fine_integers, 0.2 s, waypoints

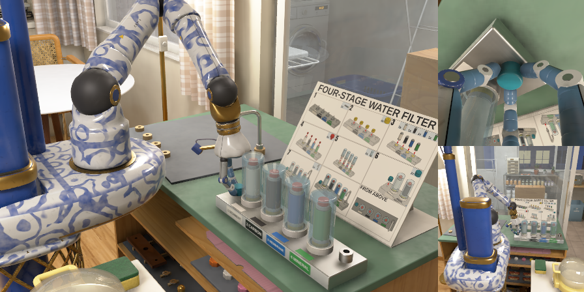R 355 -157 52, 8 -17 -98, 95 31 2, 29, tips 0 -23 146, 19 10 145, -20 10 146. Base. Camera -338 -1121 659, 51 77 -38, 83 -55 -1
35488,-15712,5181,17520,24025,-1341,2874,0,-2320,14609,1924,1040,14477,-1953,1023,14578,0,0,0

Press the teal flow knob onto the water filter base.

35522,-15846,5361,17502,24014,-1364,3573,0,-2820,14609,2324,1340,14477,-2453,1423,14578,-3,-20,0
